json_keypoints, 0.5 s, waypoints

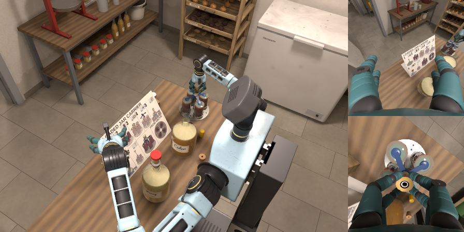R 456 -519 945, 0 0 -100, -85 -53 0, 10, tips 21 -13 129, 19 13 129, -19 14 130, -19 -17 130. L 470 240 1306, 63 -53 -57, -64 -77 0, 112, tips 19 66 131, 19 -66 131, -19 -66 131, -19 66 131. Base. Camera -43 688 2198, 31 -57 -76, -86 -51 4
{"right": {"points": [455.6, -519.4, 1065.2, 468.2, -511.0, 945.3, 443.0, -526.8, 945.2], "thumb": [20.5, -13.1, 129.0], "index": [18.6, 12.9, 129.4], "middle": [-18.6, 14.2, 129.8], "ring": [-18.6, -16.7, 129.8]}, "left": {"points": [394.9, 302.8, 1374.8, 428.0, 189.2, 1305.9, 512.8, 290.0, 1306.4], "thumb": [18.6, 66.1, 131.0], "index": [18.6, -66.1, 131.0], "middle": [-18.6, -66.1, 131.0], "ring": [-18.6, 66.1, 131.0]}, "base": [0.0, 0.0, 0.000]}

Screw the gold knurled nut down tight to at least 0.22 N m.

{"right": {"points": [455.9, -517.8, 1063.8, 478.0, -505.4, 943.8, 433.3, -529.6, 943.8], "thumb": [18.5, -23.1, 131.6], "index": [18.6, 23.8, 130.9], "middle": [-18.6, 22.8, 131.3], "ring": [-18.6, -24.0, 130.8]}, "left": {"points": [395.1, 303.7, 1374.5, 428.2, 190.1, 1305.6, 513.0, 290.9, 1306.1]}}
